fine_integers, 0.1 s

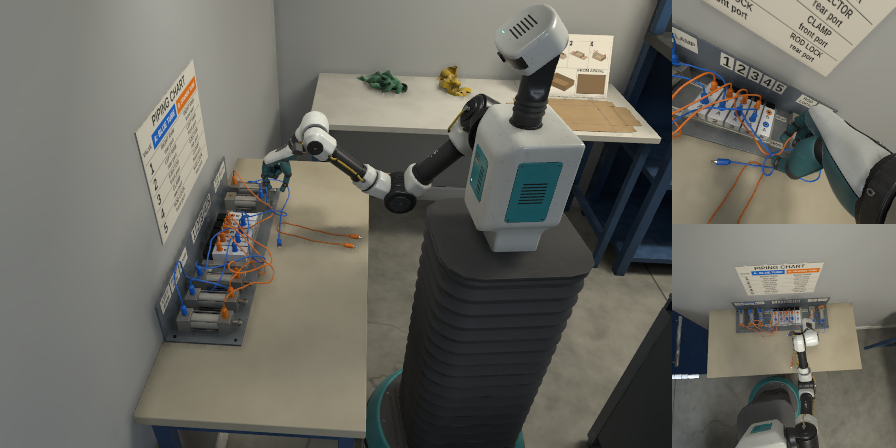R 553 -309 1018, 7 11 -99, 95 -30 3, 13, tips 15 27 124, 15 66 125, 6 44 74, -10 40 66, -22 39 60. Base. Camera 467 962 1864, -6 -79 -61, -100 6 2
55299,-30904,101781,-24876,-18348,-1797,1337,1488,2670,12446,1538,6640,12538,626,4375,7435,-956,3996,6637,-2152,3898,5976,0,0,0

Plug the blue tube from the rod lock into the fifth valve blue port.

55080,-25856,98960,-23225,-21686,342,1361,1498,2652,12449,1518,6721,12541,616,4353,7475,-956,3997,6646,-2138,3898,5983,-9,-10,1
